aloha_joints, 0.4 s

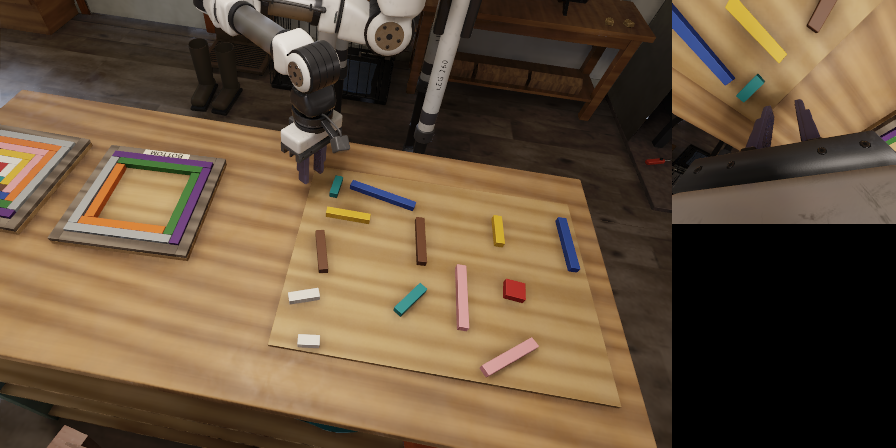R joints 83 98 -80 132 -78 92 -8, 575 -99 80, 0 0 -100, 84 -54 1, 31. Torso joints 577. Base. Camera 1125 13 641, -61 -6 -79, -17 98 6
[1.457, 1.710, -1.396, 2.308, -1.356, 1.606, -0.139, 0.28, 0.577, 0.000, 0.000, 0.000]

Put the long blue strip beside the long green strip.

[1.219, 1.715, -1.393, 2.418, -1.341, 1.575, -0.032, 0.28, 0.577, 0.000, 0.000, 0.000]
